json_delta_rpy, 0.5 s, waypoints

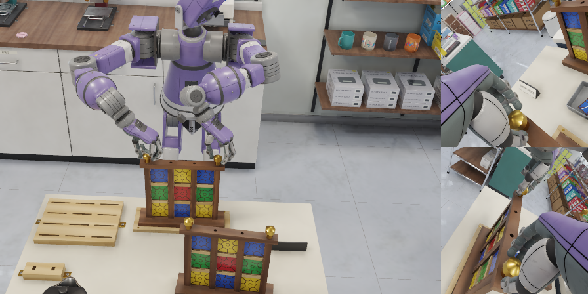R 559 -118 295, 0 0 -100, 17 99 0, 30, tips 15 24 124, 23 69 125, 6 70 125, -10 40 66. L 557 113 294, 0 0 -100, -41 -91 0, 30, tips 15 -24 124, 24 -69 126, 6 -69 125, -10 -40 66. Base. Camera 2001 85 1367, -81 2 -58, -1 100 5

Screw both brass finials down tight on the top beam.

{"right": {"position": {"x": -0.1, "y": -0.3, "z": -0.6}, "rotation": {"roll": -0.1, "pitch": -0.3, "yaw": -18.0}, "grip": 0.06, "thumb": {"thumb_x": 2.2, "thumb_y": 22.2, "thumb_z": -5.9}, "index": {"index_x": -0.7, "index_y": -10.6, "index_z": -2.7}, "middle": {"middle_x": 0.1, "middle_y": -11.4, "middle_z": -3.9}, "ring": {"ring_x": 0.0, "ring_y": 0.0, "ring_z": -3.0}}, "left": {"position": {"x": -0.2, "y": 0.3, "z": 0.4}, "rotation": {"roll": -0.2, "pitch": -0.1, "yaw": -18.0}, "grip": 0.07, "thumb": {"thumb_x": 1.2, "thumb_y": -15.4, "thumb_z": -2.9}, "index": {"index_x": -1.6, "index_y": 13.2, "index_z": -1.7}, "middle": {"middle_x": 0.2, "middle_y": 9.7, "middle_z": -1.4}, "ring": {"ring_x": 0.0, "ring_y": 0.0, "ring_z": -2.0}}}
